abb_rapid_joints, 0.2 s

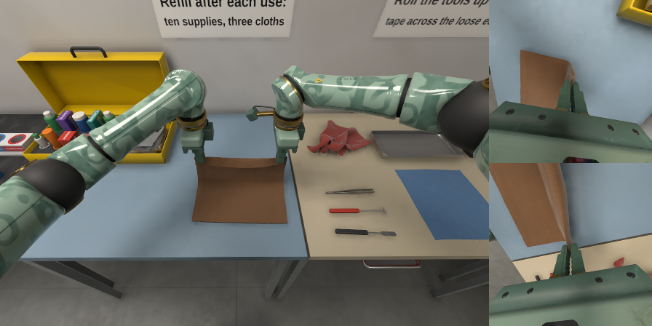R joints 94 18 -104 72 -113 90 -63, 544 -101 115, -1 0 -100, 100 1 -1, 6. L joints 67 17 -58 75 103 -128 2, 544 123 116, 1 1 -100, 100 0 1, 4. Torso joints 379. Base. Head 0 49. Camera 130 0 563, 66 0 -75, 0 -100 0
T_ROB_R: MoveAbsJ [93.7,18.0,-104.4,72.3,-113.0,89.9,-62.8], vmax, fine, tool0;
T_ROB_R: g_MoveTo 5.8;
T_ROB_L: MoveAbsJ [66.7,17.4,-58.2,75.2,102.6,-128.2,2.1], vmax, fine, tool0;
T_ROB_L: g_MoveTo 3.9;
Set_torso [379.0];
Set_base [0.0,0.0,0.0];
Set_head [-0.1,48.8];

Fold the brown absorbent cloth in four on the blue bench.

T_ROB_R: MoveAbsJ [93.5,19.2,-104.5,75.8,-113.8,89.4,-60.3], vmax, fine, tool0;
T_ROB_R: g_MoveTo 7.3;
T_ROB_L: MoveAbsJ [65.8,18.8,-58.9,78.6,103.3,-128.3,4.4], vmax, fine, tool0;
T_ROB_L: g_MoveTo 0.0;
